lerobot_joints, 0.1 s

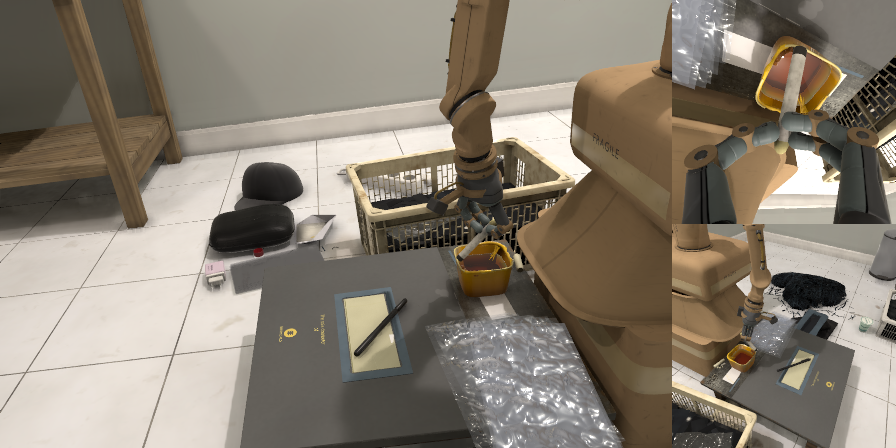R joints 9 74 97 -44 24 85, 307 -88 263, -17 -20 -96, 47 -88 10, 4, tips 0 -11 108, 10 5 108, -10 9 109. Torso joints 11. Camera 525 676 708, 2 -89 -46, -99 4 -12
{"j1.pos": 8.6, "j2.pos": 73.9, "j3.pos": 97.5, "j4.pos": -43.9, "j5.pos": 24.5, "j6.pos": 84.5, "grip.pos": 3, "thumb_x.pos": 0.0, "thumb_y.pos": -10.7, "thumb_z.pos": 108.2, "index_x.pos": 9.7, "index_y.pos": 5.1, "index_z.pos": 107.8, "middle_x.pos": -9.7, "middle_y.pos": 9.3, "middle_z.pos": 109.2, "t1.pos": 11.4}

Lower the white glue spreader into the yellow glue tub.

{"j1.pos": 16.9, "j2.pos": 75.6, "j3.pos": 91.4, "j4.pos": -25.2, "j5.pos": 32.0, "j6.pos": 65.8, "grip.pos": 0, "thumb_x.pos": 0.0, "thumb_y.pos": -7.5, "thumb_z.pos": 106.1, "index_x.pos": 9.7, "index_y.pos": 5.2, "index_z.pos": 107.6, "middle_x.pos": -9.7, "middle_y.pos": 5.3, "middle_z.pos": 107.2, "t1.pos": 11.4}
